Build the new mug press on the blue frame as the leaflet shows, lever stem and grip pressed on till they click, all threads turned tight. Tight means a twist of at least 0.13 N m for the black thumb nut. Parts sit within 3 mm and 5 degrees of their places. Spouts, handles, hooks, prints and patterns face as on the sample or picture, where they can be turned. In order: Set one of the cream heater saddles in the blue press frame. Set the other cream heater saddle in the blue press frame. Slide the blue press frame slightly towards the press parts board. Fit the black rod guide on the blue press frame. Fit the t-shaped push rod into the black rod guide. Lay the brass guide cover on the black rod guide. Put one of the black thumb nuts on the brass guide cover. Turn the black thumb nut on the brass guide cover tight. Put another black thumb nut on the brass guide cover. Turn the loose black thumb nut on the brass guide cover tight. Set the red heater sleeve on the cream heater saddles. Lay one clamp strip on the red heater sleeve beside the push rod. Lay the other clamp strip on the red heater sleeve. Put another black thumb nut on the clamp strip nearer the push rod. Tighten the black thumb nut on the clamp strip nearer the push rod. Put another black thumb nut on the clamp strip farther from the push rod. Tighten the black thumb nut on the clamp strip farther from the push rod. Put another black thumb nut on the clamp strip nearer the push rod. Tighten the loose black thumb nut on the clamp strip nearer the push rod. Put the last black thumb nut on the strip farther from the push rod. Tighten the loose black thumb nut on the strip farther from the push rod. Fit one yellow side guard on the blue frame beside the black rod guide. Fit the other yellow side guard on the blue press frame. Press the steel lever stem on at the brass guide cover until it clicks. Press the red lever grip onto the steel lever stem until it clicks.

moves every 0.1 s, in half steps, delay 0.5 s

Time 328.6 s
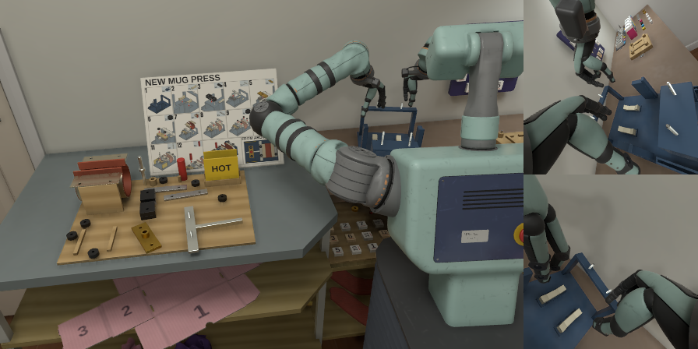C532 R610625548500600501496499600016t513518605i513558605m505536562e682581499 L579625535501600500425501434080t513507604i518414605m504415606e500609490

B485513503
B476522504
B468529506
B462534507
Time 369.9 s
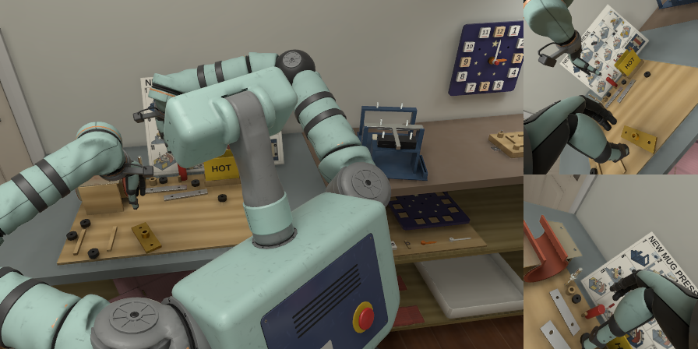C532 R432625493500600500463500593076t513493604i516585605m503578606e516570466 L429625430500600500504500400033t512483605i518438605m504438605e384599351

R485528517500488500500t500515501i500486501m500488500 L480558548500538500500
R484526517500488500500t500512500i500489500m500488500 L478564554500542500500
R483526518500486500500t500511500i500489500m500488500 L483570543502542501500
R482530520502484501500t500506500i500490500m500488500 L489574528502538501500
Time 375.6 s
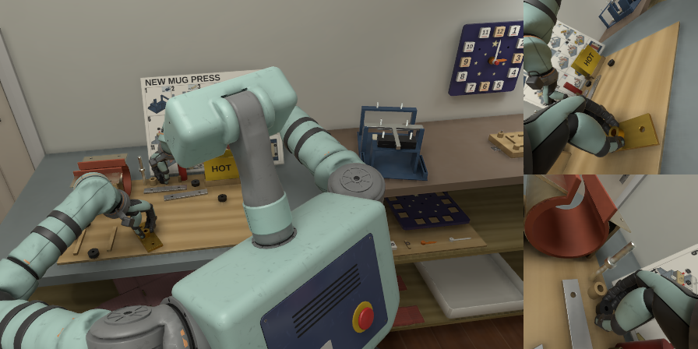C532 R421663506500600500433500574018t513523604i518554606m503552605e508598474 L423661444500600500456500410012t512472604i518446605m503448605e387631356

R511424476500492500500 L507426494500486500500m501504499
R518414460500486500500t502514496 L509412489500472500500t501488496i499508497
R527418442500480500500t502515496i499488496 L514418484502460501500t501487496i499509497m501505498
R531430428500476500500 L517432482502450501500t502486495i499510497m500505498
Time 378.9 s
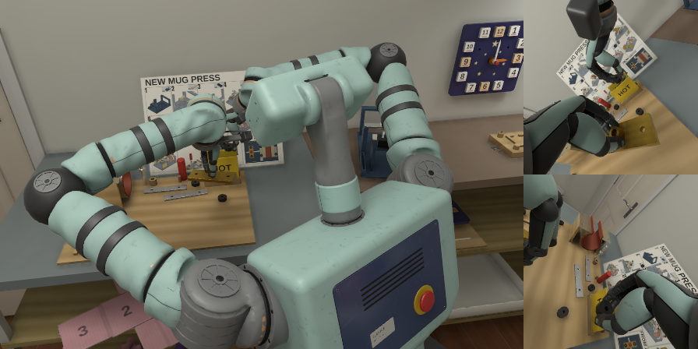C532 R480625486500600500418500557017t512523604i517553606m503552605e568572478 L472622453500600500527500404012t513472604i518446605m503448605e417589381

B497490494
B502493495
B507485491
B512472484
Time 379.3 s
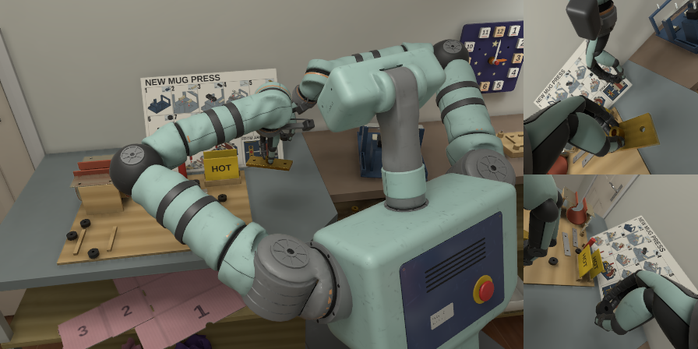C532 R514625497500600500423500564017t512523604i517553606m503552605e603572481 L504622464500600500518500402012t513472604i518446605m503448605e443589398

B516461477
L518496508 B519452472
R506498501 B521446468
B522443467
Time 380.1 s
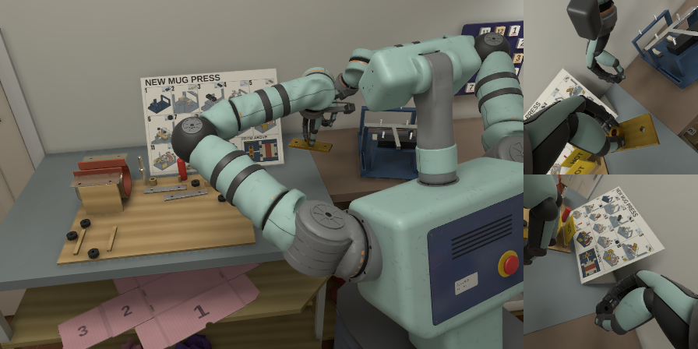C532 R546625519500600500430500571017t512523604i517553606m503552605e633572493 L532623488500600500508500400012t513472604i518447605m503448605e466589426

B510473484
B506486492
hold
hold
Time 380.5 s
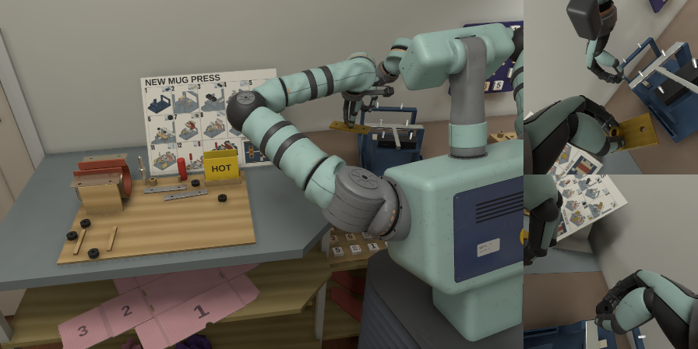C532 R578625541500600499437500578017t512523604i517553606m503552605e662572506 L562623512500600500499500400012t513472604i518446605m503448605e489589456

hold
hold
hold
hold
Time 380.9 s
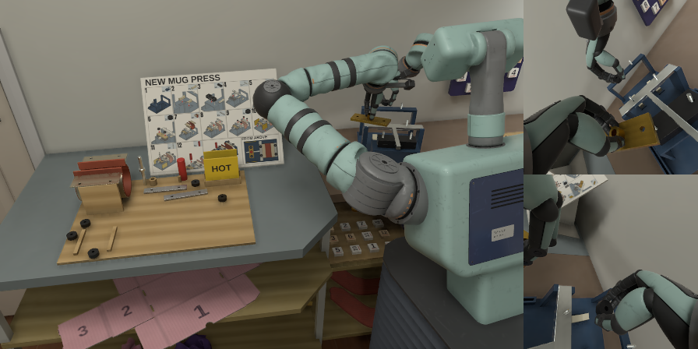C532 R592625549500600500440500580017t512523604i517553606m503552605e677571512 L575623520500600500494500400012t513472604i518446605m503448605e502589470

hold
hold
Lt500487496
hold
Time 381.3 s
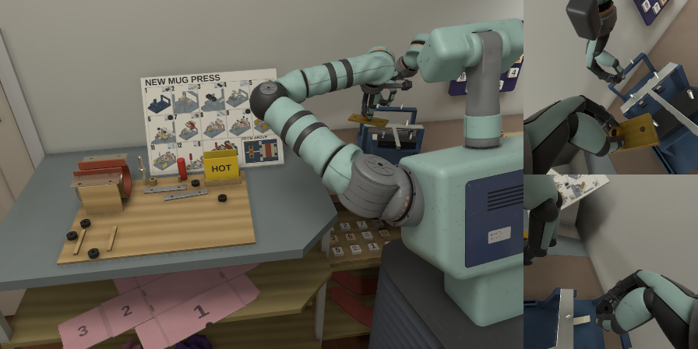C532 R591625548500600500440500580017t512523604i517553606m503552605e677572512 L573623520500600500495500400012t513472604i518447605m503448605e502589470

R502478496500510500500
R502446496500528500500
R501424494502540501500 L518496495500492500500
R501418494502546501500 L548498491500480500500
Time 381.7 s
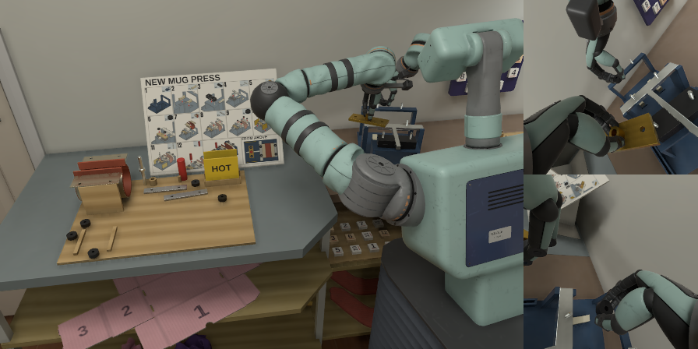C532 R591625548500600500440500580017t512523604i517553606m503552605e678572512 L573623520500600500495500400012t513472604i518447605m503448605e502589471

R503436495500536500500 L575500490502470501500
R503470497 L592502492502462501500
R503492499 L582512494503462499500
L553528496503468499500
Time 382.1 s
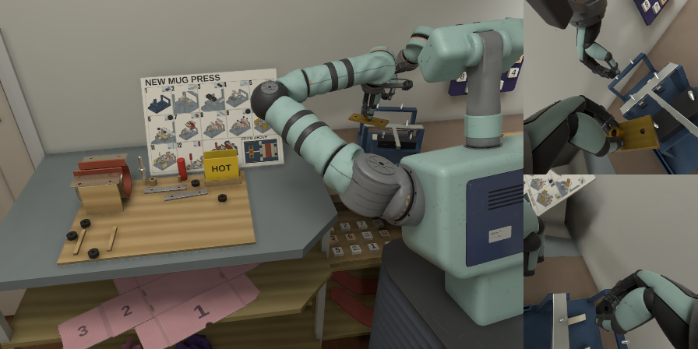C532 R591617548500600500452500588017t512523604i517553606m503552605e676569510 L574623520500600500496500400012t511472604i518447605m503448605e502589471

L522528495501480498500t502486496
L504510495501492498500
L498498495
hold
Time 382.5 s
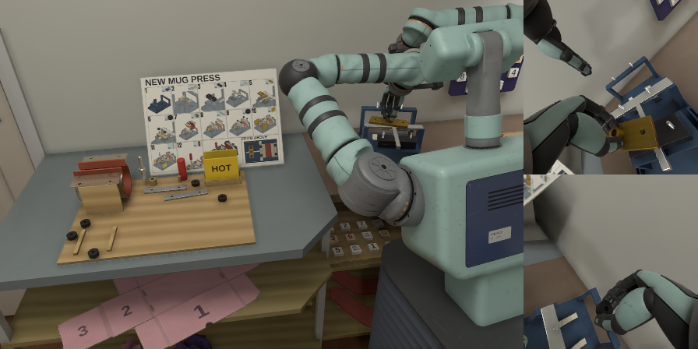C532 R591607548500600500471500596017t512523604i517553606m503552605e671561506 L590624518500600501520501402012t511472604i518447605m503448605e519579477

hold
hold
Rt501515495m501497499
R500498500 L500496500
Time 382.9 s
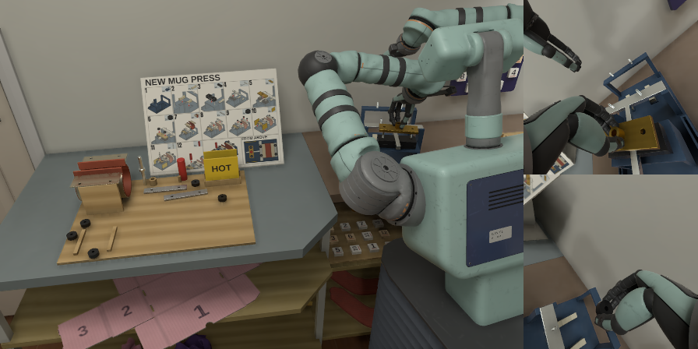C532 R591607548500600500470500596017t512523604i517553606m503552605e671562506 L595629518500600501533501405012t511472605i518447605m503448605e530575480

Lt503486495
hold
L499496497
R499498497
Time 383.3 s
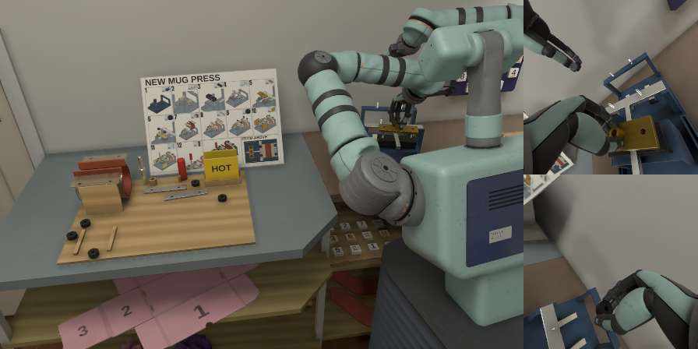C532 R591607548500600500470500596017t512523604i517553606m503552605e671562506 L595629518500600501532501405012t511472605i518447605m503448605e530575480

L499496497500498500500
L500498496497494501500
L500500496497492503500
L499500497498494504500
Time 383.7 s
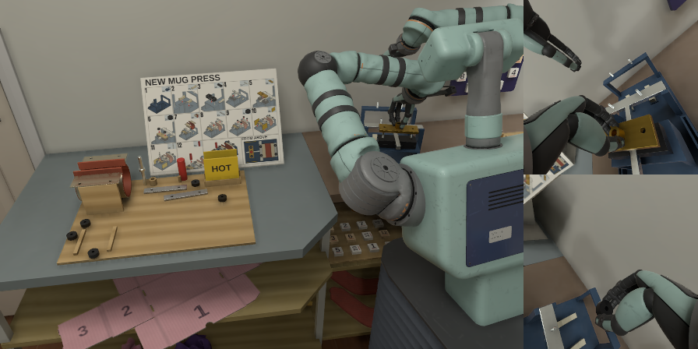C532 R592608548500600500470500596017t512523604i517553606m504552605e671562506 L595630518500600501532501405012t512472605i518447605m503448605e530576480

L499500497
L500502496
L500502496
L499502497
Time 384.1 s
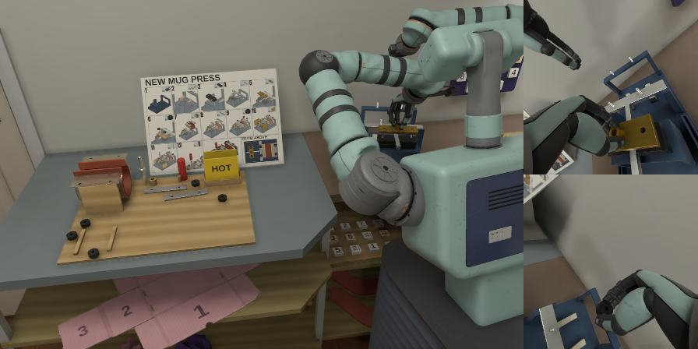C532 R591608548500600500470500596017t512523604i517553606m504552605e671562506 L595630518500600500535500406012t512472605i518447605m503448605e531575480

L499502497
hold
Rt502514496i500487495m500497499
hold
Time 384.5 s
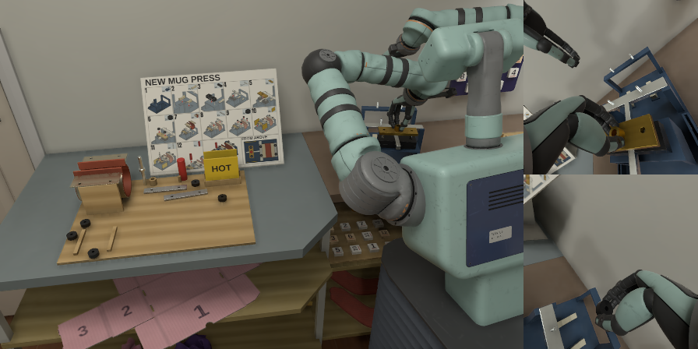C532 R591608548500600500470500596017t512523604i517553606m504552605e671562506 L595631518498600499537500407012t512472605i518447605m503448605e532575480

hold
L501504498e494518508
L499510497
L499512497
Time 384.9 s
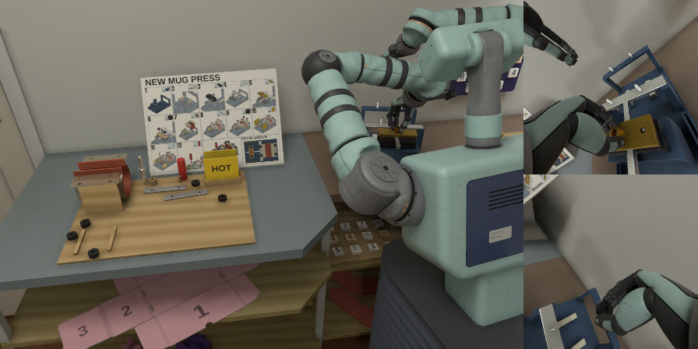C532 R591608548500600500470500596017t512523604i517553606m504552605e671562506 L595633518498600499537500407012t512472605i518447605m503448605e532575480

L499508497
Rt503515496i499488496 L500502496
hold
hold
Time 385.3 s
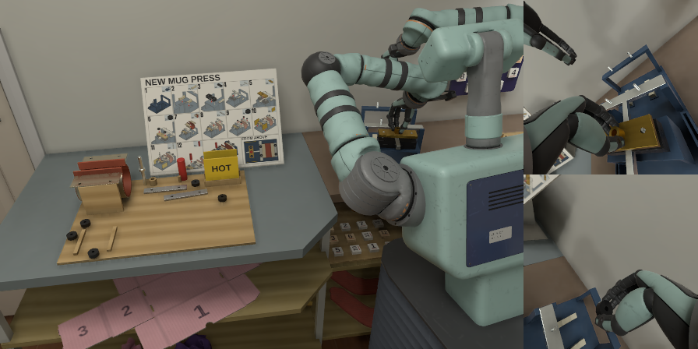C532 R591608548500600500470500596017t512523604i518553605m504552605e671562506 L595634518498600499537500407012t512472605i518447605m503448605e532576481

L499498497t502490497i500507497m500504498
Lt500497499i500503499m500501499
Lt500501500i500499500m500499500
Lt500501500i500499500m500498500
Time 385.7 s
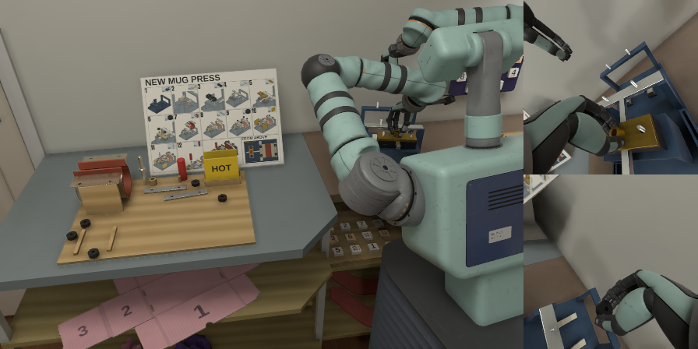C532 R591608548500600500470500596017t512523604i518553605m504552605e671562506 L595636518498600499537500407012t512472605i518447605m503448605e532578482

Lt500502500i500498500m500498500
Lt500502500i500498500m500497500
Lt500507500i500494500m500495500
Lt500507500i500494500m500494500
Li500497500
hold
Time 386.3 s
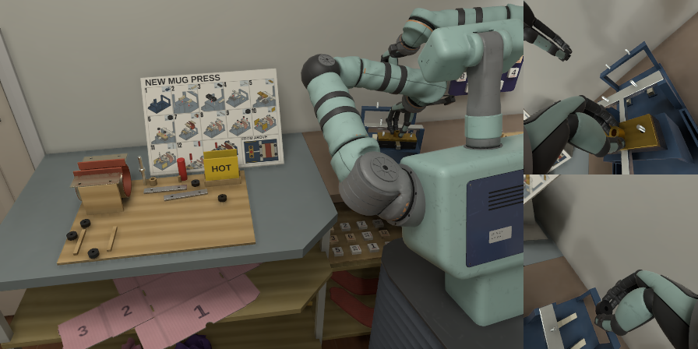C532 R591608548500600500470500596017t513523604i518553605m504552605e671562506 L595636517498600499537500407016t512474605i518445605m503447605e532578482

Lt501501500
hold
hold
L495474497500504500500
L483452499501510498500
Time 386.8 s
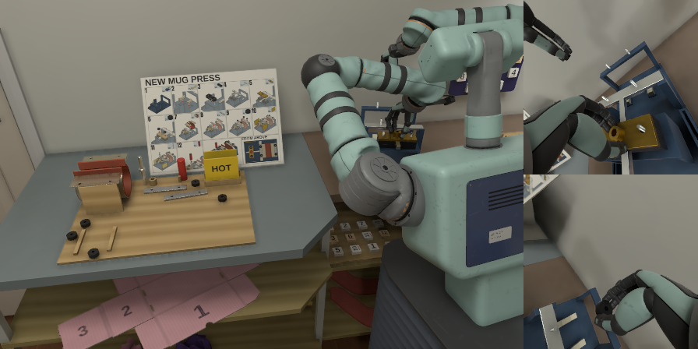C532 R591608548500600500470500596017t513523604i518553605m504552605e671562506 L595636517498600499537500407028t512480605i518439605m503441605e532578482

L448456498501526498500
R498498490500498500500 L412470499500544500500
R489514466500482500500 L393484499500552500500
R485530438501464498500 L391490498498552499500e371588441
R483536417500454500500 L393492499500548500500e393580431
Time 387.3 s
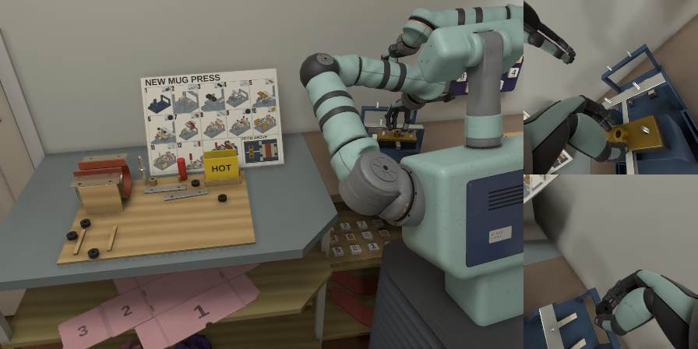C532 R592608548500600500470500596017t513523604i518553605m504552605e671562506 L594632518499600499535500406029t513481605i518440605m503440605e531577481

R482538406500450500500 L397494499500544500500
R483548408500446500500 L397494499499540502500
R486558421500444500500 L396494501499534502500
R490564449497454501500 L404494502500524500500
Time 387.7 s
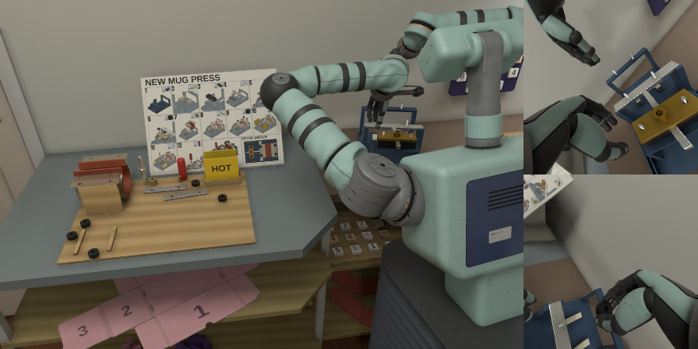C532 R590610544500600500461500592017t513523604i518553605m504552605e672562506 L575627518500600500502500400029t513481605i518440605m503440605e508585473

R496562476497468501500 L419492500499514502500
R500536491498484499500 L454492499499508502500
R503510497
R503498497
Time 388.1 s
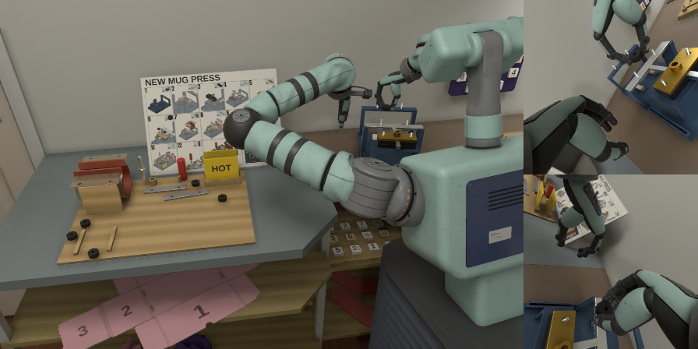C532 R586621524500600501429499570017t513523604i518553605m504552605e676566508 L551626519500600500470500405029t513481605i518440605m503440605e487599456

Rt504515496 L503498499
hold
hold
R503500499499498502500
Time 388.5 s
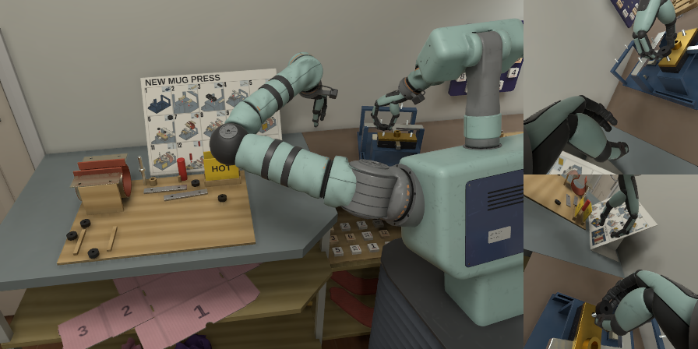C532 R584632520501600500416500555017t513523604i518553605m504552605e677572512 L537625519501600500461500408029t513481605i518440605m503440605e480603445

R504502500
R503502499502506501500t501515496 L503496497
R503502499502516501500e488490497
R501502498500526500500
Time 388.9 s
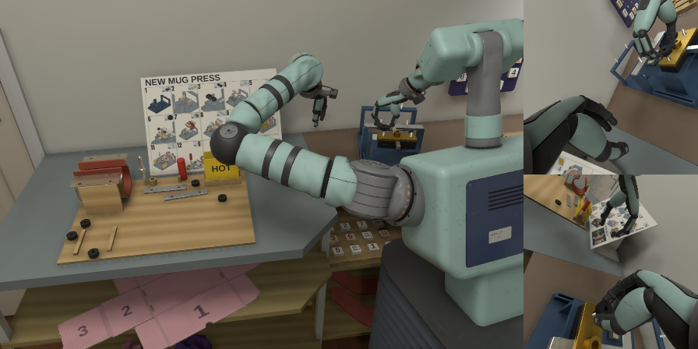C532 R585632520501600500417500555017t514523604i518553605m504552605e677572512 L537625519500600500461500408029t513481605i518440605m503440605e480603445

R501500498500532500500
R501502498500536500500
R501502498500536500500
R501504498500536500500
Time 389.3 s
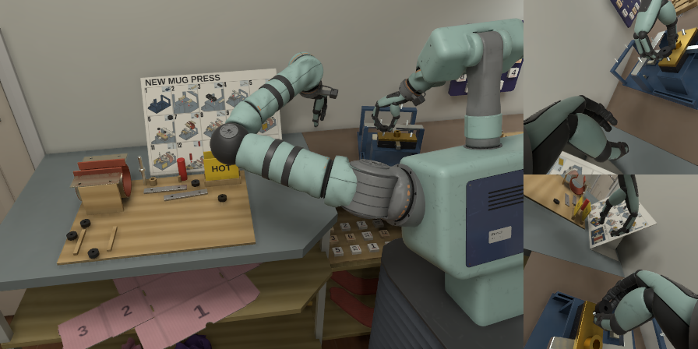C532 R585633520500600500418500557017t514523604i518553605m504552605e677573512 L537625519500600500461500408029t513481605i518440605m503440605e481603445

R503504499500534500500
R503500499500520500500
R501498498
hold
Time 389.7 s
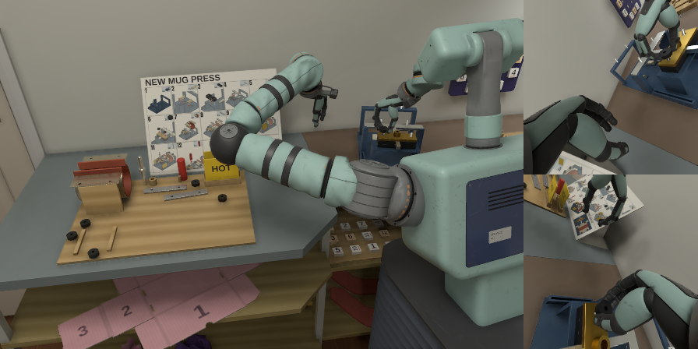C532 R585634520500600500435500576017t514522604i518553605m504552605e673570511 L537625519500600500461500408029t513481605i518440605m503440605e481603445

R501496498502500501500t501515496
hold
hold
R501502498
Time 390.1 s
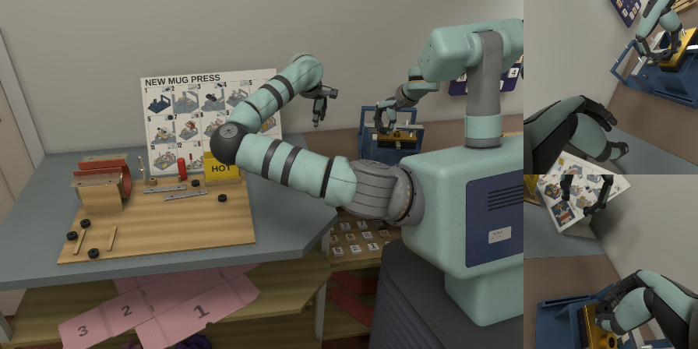C532 R585635520500600500451500587017t514522604i518553605m504552605e668567511 L537625519500600500461500408029t513481605i518440605m503440605e481603445

R501504498500504500500
R501502498498530499500
R501498498498558499500
R501498498500570500500
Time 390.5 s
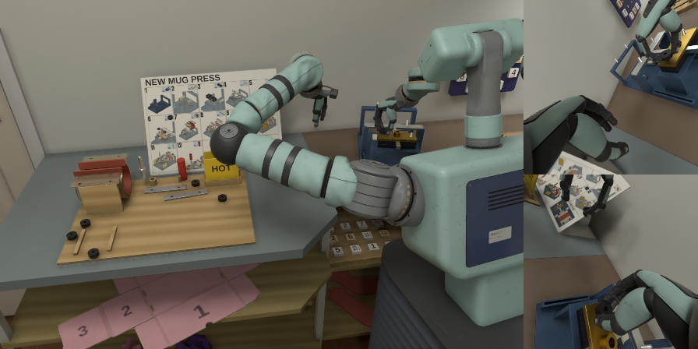C532 R585635520499600501451499587017t513522604i518553605m504552605e667567511 L537625519500600500461500408029t513481605i518440605m503440605e481603445

R499498497502572501500
R499498497500572500500
R501498498500566500500
R501498498501540498500
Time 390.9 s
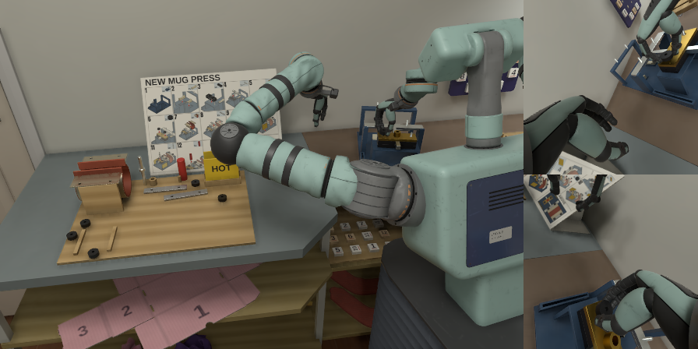C532 R585635520500600500466500594017t512522604i518553605m504552605e664567510 L537625519500600500461500408029t513481605i518440605m503440605e481603445

hold
R501498498500502500500t505515496
hold
Rt504512497i500491497
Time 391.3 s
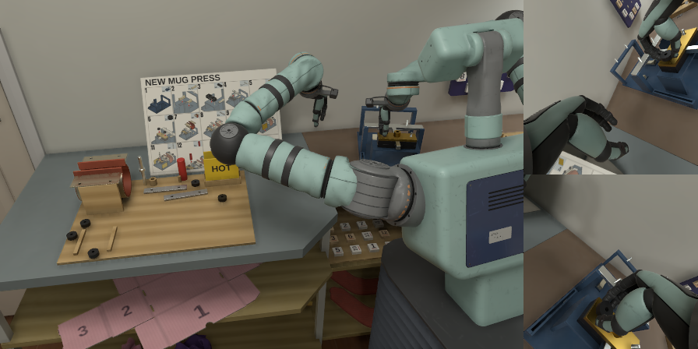C532 R585635520499600500519500598017t511523604i518553605m504552605e651563507 L537625519500600500461500408029t513481605i518440605m503440605e481603445

Rt501504499i500497499m500499500
R499498497t499500500i500501500m500501500
Rt499499500m500502500
Rt500498500i500501500m500502500
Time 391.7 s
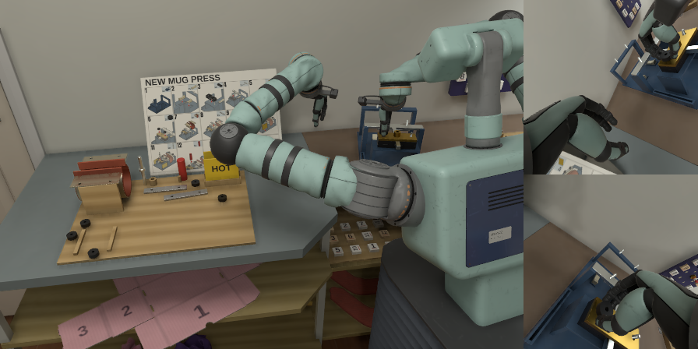C532 R585635520500600500530500595017t511523604i518553605m504552605e646563506 L537625519500600500461500408029t513481605i518440605m503440605e481603445

Rt500497500i500502500m500502500
Rt501494500i500507500m500507500
Rt501492500i500510499m500512499
Rt502495500i500508500m500510500
Rm500505500
